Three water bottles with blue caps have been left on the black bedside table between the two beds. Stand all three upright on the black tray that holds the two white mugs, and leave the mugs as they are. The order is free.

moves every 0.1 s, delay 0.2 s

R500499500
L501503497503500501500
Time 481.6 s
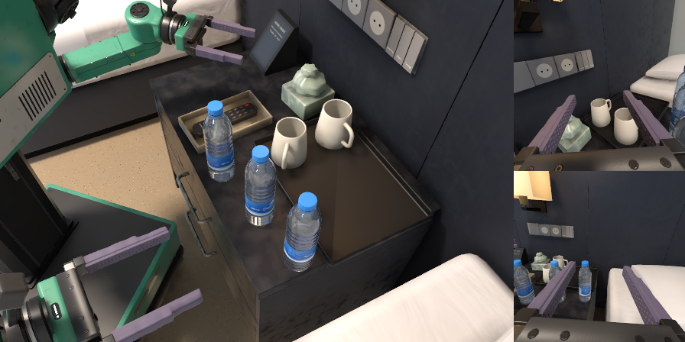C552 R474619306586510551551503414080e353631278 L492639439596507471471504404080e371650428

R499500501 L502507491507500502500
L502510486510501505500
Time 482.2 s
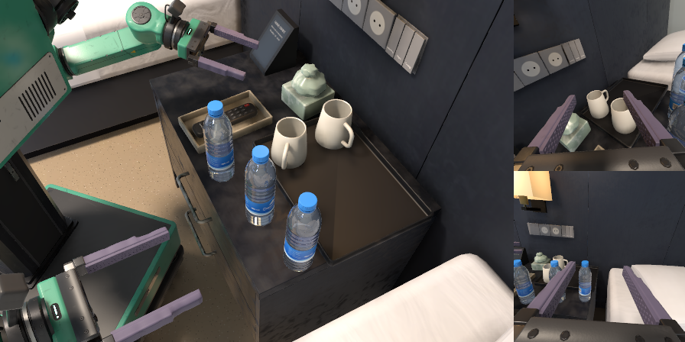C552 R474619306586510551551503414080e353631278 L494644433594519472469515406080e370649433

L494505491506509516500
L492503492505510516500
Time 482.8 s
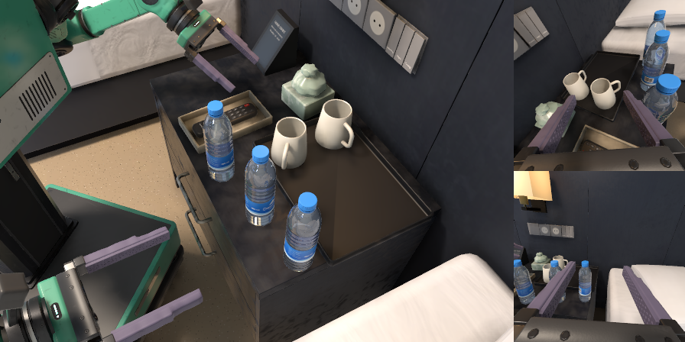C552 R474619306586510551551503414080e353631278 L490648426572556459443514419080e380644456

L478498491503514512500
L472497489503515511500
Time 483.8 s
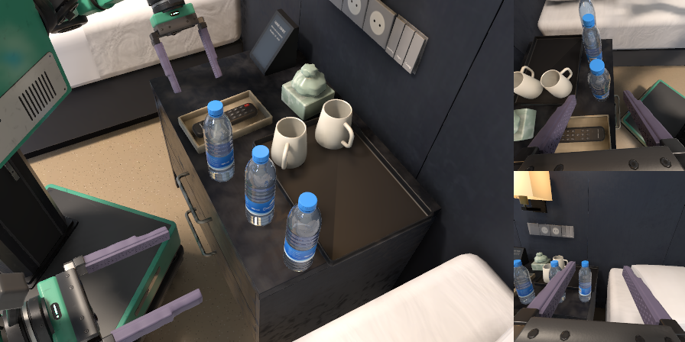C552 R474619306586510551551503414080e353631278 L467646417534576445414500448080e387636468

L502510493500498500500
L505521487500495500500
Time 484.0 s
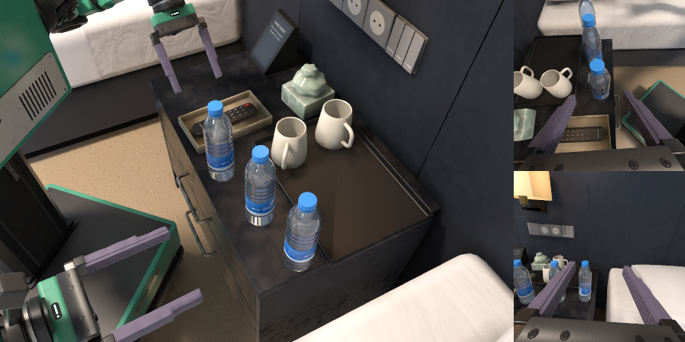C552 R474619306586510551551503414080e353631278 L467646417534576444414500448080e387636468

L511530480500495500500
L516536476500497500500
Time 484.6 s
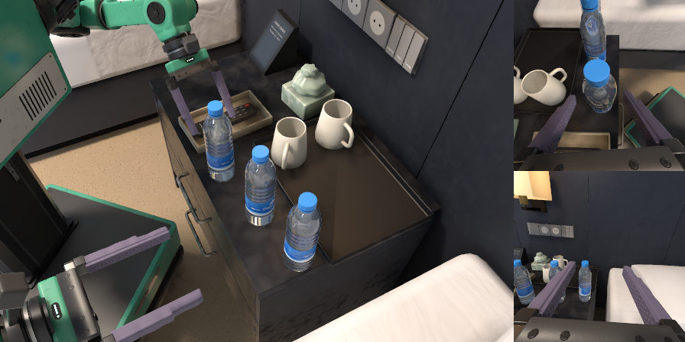C552 R474619306586510550550503414080e353631278 L475666404537576447418500443080e390638467

L504507494
L501502498
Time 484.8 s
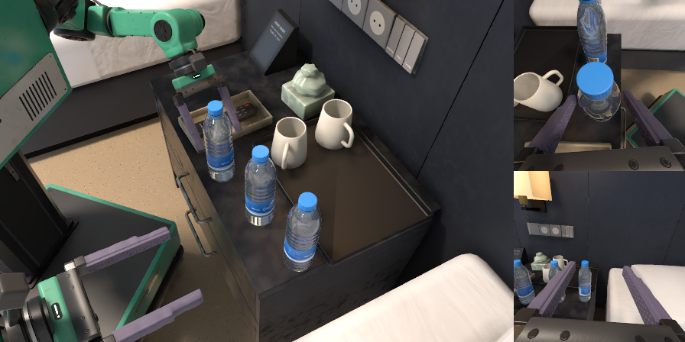C552 R474619306586510550550503414080e353631278 L478671400537576447418500443080e394640467

hold
hold
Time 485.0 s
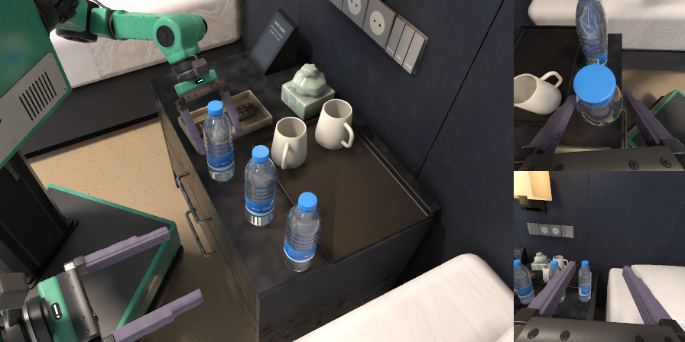C552 R474619306586510551550503414080e353631278 L479672399537576447418500443080e395641466

L499499501
hold
L499499500500500500460
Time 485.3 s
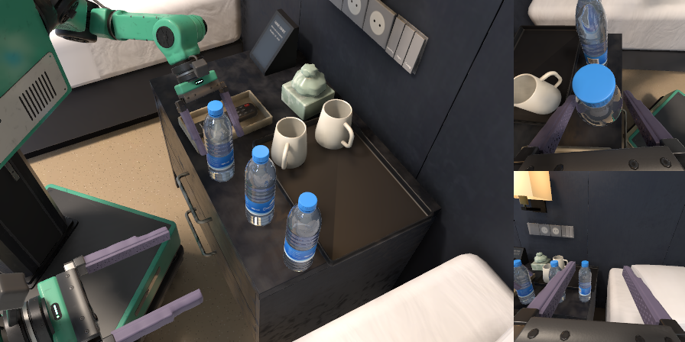C552 R474619306586510551551503414080e353631278 L479672399537576447418500443080e395641466

L500499500500500500460
L500500500500500500460
L500500501500500500490
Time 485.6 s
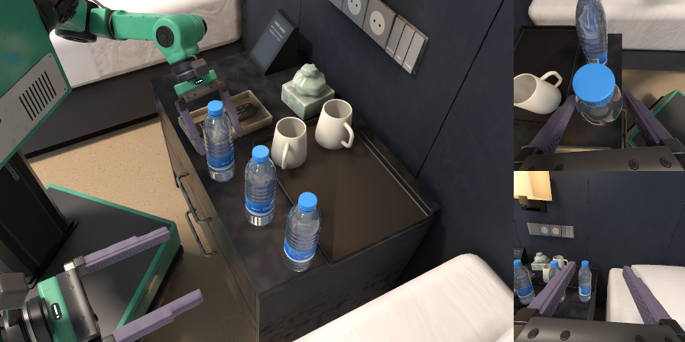C552 R474619306586510551551503414080e353631278 L479672399537576447418500443078e395641466

L500495501500500500490
L500487501500500500490
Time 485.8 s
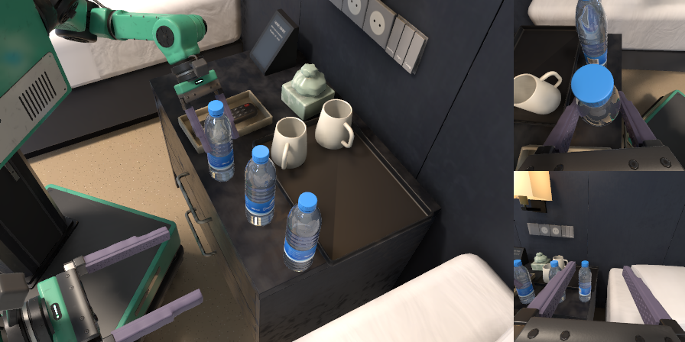C552 R474619306586510551551503414080e353631278 L479672399537576447418500443056e395641466

L501473499500500500490
L501461499
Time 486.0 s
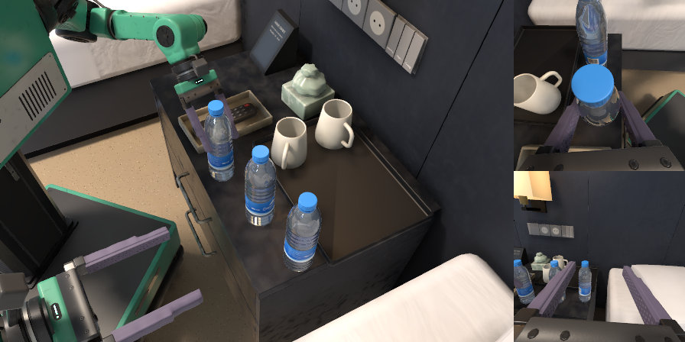C552 R474619306586510551551503414080e353631278 L479672400537576447418500443055e395641466

L504456498
L508457496
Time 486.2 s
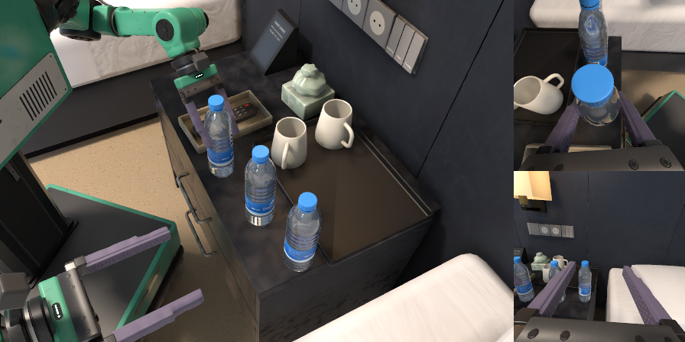C552 R475619306586510551551503414080e353631278 L479667400537576447418499443055e398640468

L509463496
L508474496
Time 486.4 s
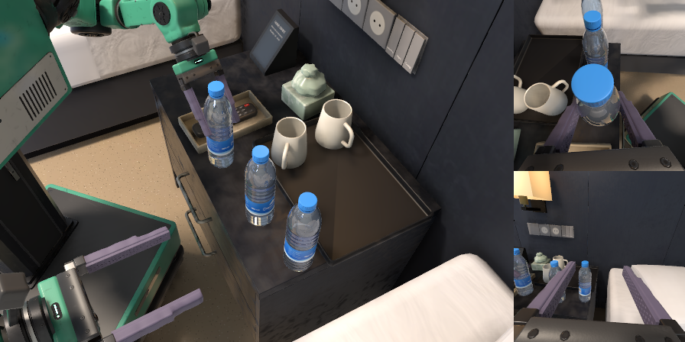C552 R474619306586510551551503414080e353631278 L480657399536577447418499443055e404639469

L505484497
L501493499499500499500
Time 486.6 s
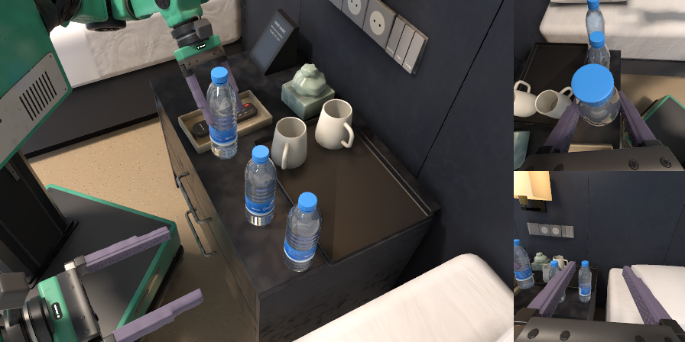C552 R475619306586510551550503414080e353631278 L482649398536577447418499443055e411636471

hold
L499498501
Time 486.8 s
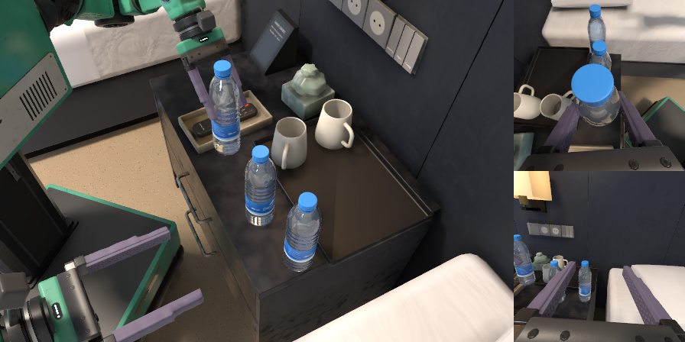C552 R475619306586510551550503414080e353631278 L483646397537577447418499443055e415635472

hold
L505497498500499500500
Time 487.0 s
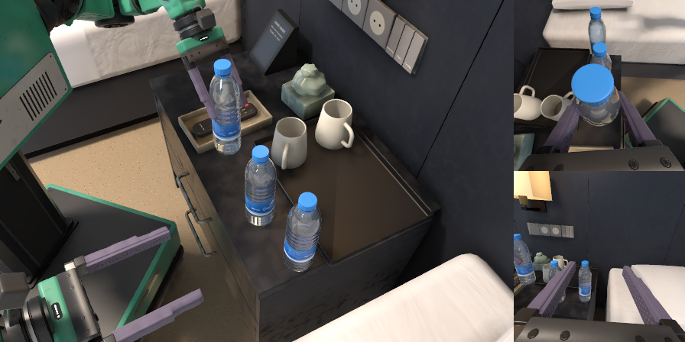C552 R474619306586510551551503414080e353631278 L484646397537576447418500443055e415635472

L515495494500498500500
L527493490500496499500
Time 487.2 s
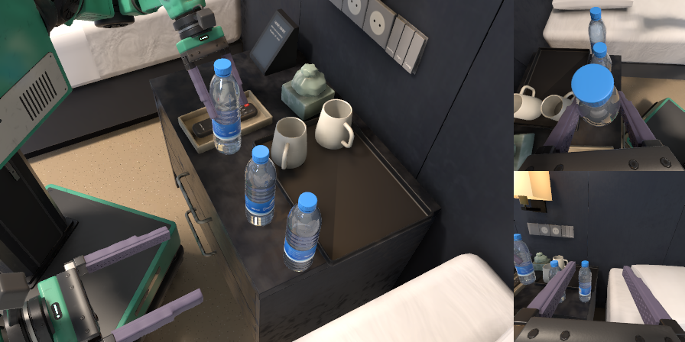C552 R474619306586510551551503414080e353631278 L484646398537576447418500443055e415635472

L538492487500494499500e539478499
L546492487500493499500e542479494
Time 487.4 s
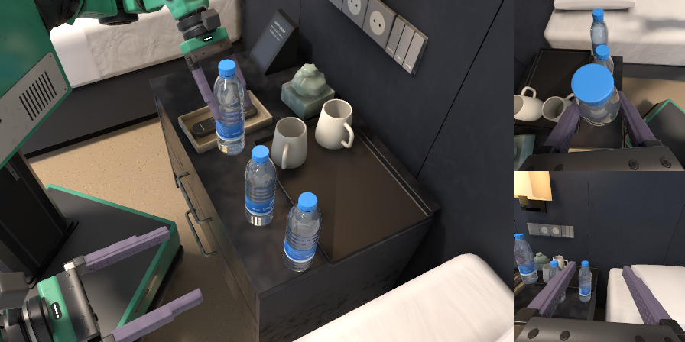C552 R474619306586510550550503414080e353631278 L487645396537576447419499442055e419633472

L550492490500492499500e539489485
L551495492499492499500
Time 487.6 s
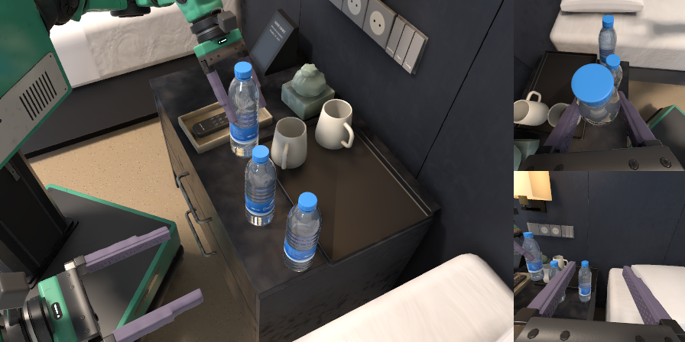C552 R474619306586510550550503414080e353631278 L495644393539576449421499438055e427628472

L550498492499492499500
L549503494499492499500
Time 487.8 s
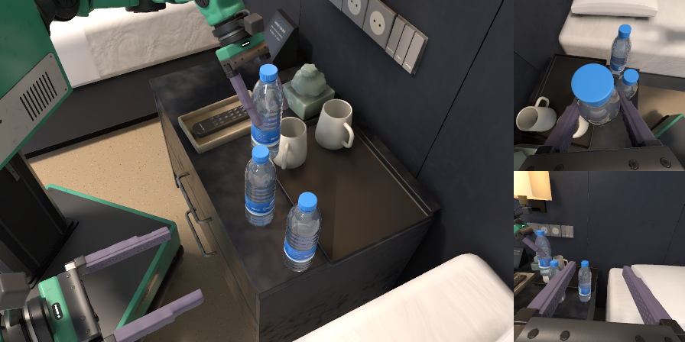C552 R475619306586510550550503414080e353631278 L506643391542577452425500434055e437625469

L549507497500493499500
L548512499500493499500
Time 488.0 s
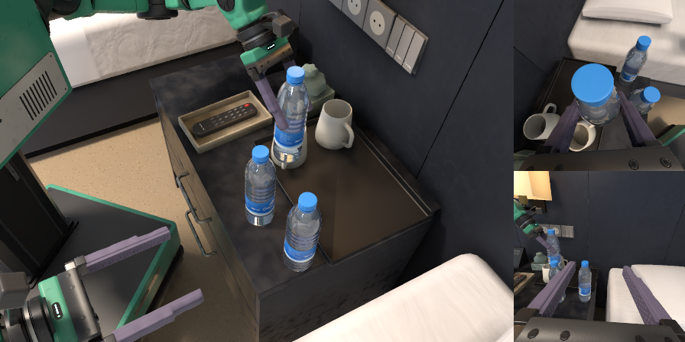C552 R475619306586510550550503414080e353631278 L518644389545577454429499429055e443626463

L547516501500493498500
L544521503500493498500
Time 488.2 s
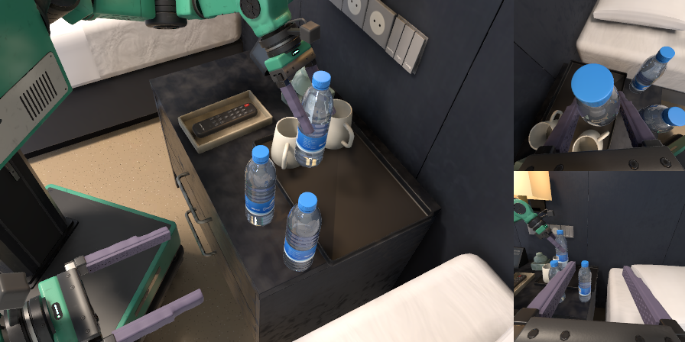C552 R475619306586510550550503414080e353631278 L529646389547577457433499426055e449627457

L539524504500493499500
L532525505500494499500
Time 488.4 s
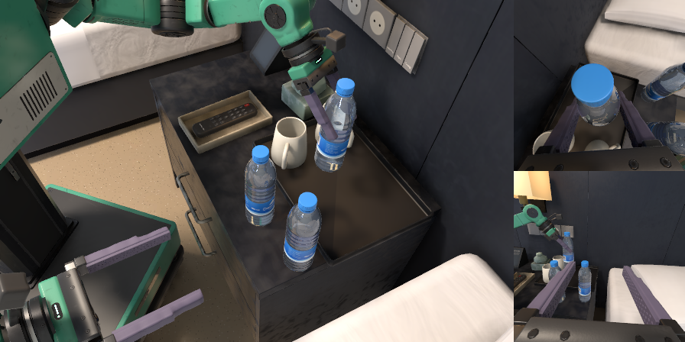C552 R475619306586510550550503414080e353631278 L540650389550577459437500423055e453628451

L525525505500496499500
L517523504500497499500
